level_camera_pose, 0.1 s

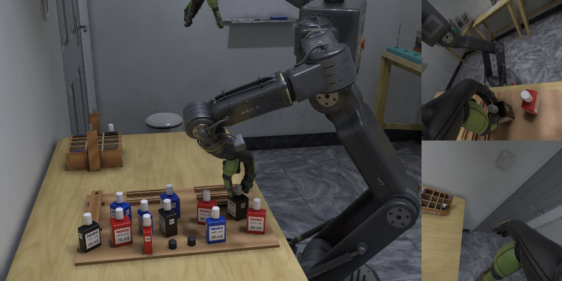R -23 225 1587, 0 100 0, -93 0 36, 96, tips 15 -12 123, 21 106 124, 4 106 125, -13 107 122, -28 104 102. L 64 529 1009, 0 100 0, -75 0 -66, 24, tips 15 -27 124, 24 -66 126, 6 -66 125, -10 -40 66, -21 -39 60. Base. Camera 611, 0 37 93, 100 0 0
R494556647500600500407500536096t500500500i500500500m500500500r500500500l500500500 L516632502500600500425500434024t500500500i500500500m500500500r500500500l500500500 B500500500

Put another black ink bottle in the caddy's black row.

L516632502500600500425500434020t500497499i500503499m500502499r500499499l501500500
